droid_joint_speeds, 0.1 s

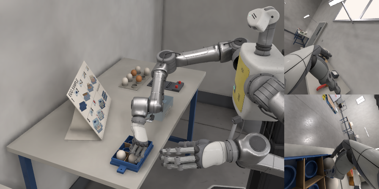R joints 81 13 -87 85 82 -30 -38, 590 255 49, 37 22 -90, -46 89 3, 28, tips 13 20 134, 16 81 135, 7 47 71, -11 45 63. L joints -48 60 44 135 13 -26 130, 430 578 373, 89 -37 -26, -44 -86 -27, 104, tips 9 10 133, 25 -112 135, 7 -113 135, -11 -113 131. Torso joints 742. Base. Camera 460 1280 936, 8 -87 -48, -100 -10 1

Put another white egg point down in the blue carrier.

[0.11, 0.12, 0.10, 0.17, 0.04, -0.10, 0.09, 0.72, 0.000, 0.000, 0.000, 0.000, 0.000, 0.000, 0.000, 0.000, 0.024, 0.000, -0.008, 0.025, 0.00, 0.00, 0.00, 0.01, 0.00, 0.00, 0.00, 0.00, 0.000, 0.000, 0.000, 0.000, 0.000, 0.000, 0.000, 0.000, 0.000, 0.000, 0.000, 0.000, 0.000, 0.000, 0.000, 0.00]
